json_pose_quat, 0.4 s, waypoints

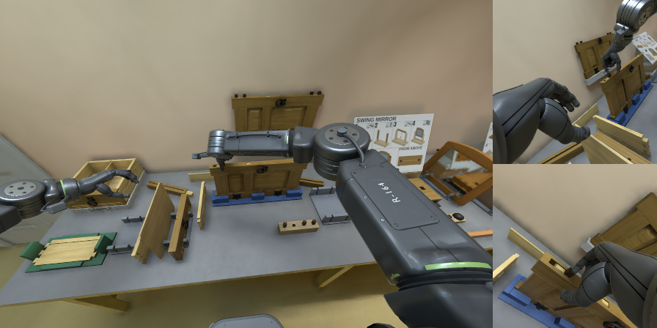R 618 45 267, 3 0 -100, 100 -3 3, 19, tips 13 17 105, 12 62 105, 6 36 62, -9 34 55, -18 33 50. L 496 331 303, 15 -55 -82, -83 38 -40, 35, tips 13 -16 104, 17 -63 105, 3 -64 105, -10 -64 102, -23 -66 92. Base. Head -5 43. Camera 135 -5 716, 73 -7 -68, -9 -100 0
{"right": {"position": [0.618, 0.045, 0.267], "rotation": [0.010, 0.717, 0.696, 0.013], "gripper": 0.019, "thumb": [0.013, 0.017, 0.105], "index": [0.012, 0.062, 0.105], "middle": [0.006, 0.036, 0.062], "ring": [-0.009, 0.034, 0.055], "little": [-0.018, 0.033, 0.050]}, "left": {"position": [0.496, 0.331, 0.303], "rotation": [0.076, 0.475, -0.828, 0.288], "gripper": 0.035, "thumb": [0.013, -0.016, 0.104], "index": [0.017, -0.063, 0.105], "middle": [0.003, -0.064, 0.105], "ring": [-0.010, -0.064, 0.102], "little": [-0.023, -0.066, 0.092]}, "base": [0.000, 0.000, 0.000], "head": [-0.091, 0.751]}

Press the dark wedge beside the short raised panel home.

{"right": {"position": [0.618, 0.045, 0.249], "rotation": [0.008, 0.717, 0.697, 0.010], "index": [0.012, 0.062, 0.106]}, "left": {"position": [0.497, 0.332, 0.303], "rotation": [0.076, 0.476, -0.828, 0.287], "gripper": 0.036, "thumb": [0.013, -0.015, 0.104], "middle": [0.004, -0.064, 0.105], "ring": [-0.010, -0.063, 0.102], "little": [-0.023, -0.065, 0.092]}}
